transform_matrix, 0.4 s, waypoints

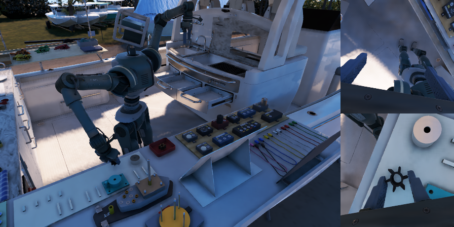R 132 -514 59, 3 40 -91, 100 -7 0, 40. L 312 276 536, 0 0 -100, 0 -100 0, 110. Base. Camera 689 -1257 865, -27 82 -51, 95 31 0
right matrix: 0.066 0.997 0.032 0.132 0.912 -0.073 0.403 -0.514 0.404 0.003 -0.915 0.059; gripper: 0.040
left matrix: 1.000 0.000 0.000 0.312 0.000 -1.000 -0.001 0.276 0.000 0.001 -1.000 0.536; gripper: 0.110
base: 0.000 0.000 0.000

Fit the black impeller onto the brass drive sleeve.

right matrix: 0.479 0.852 0.212 0.227 0.781 -0.523 0.341 -0.551 0.402 0.002 -0.916 0.161; gripper: 0.039
left matrix: 1.000 0.000 0.000 0.312 0.000 -1.000 0.000 0.276 0.000 0.000 -1.000 0.536
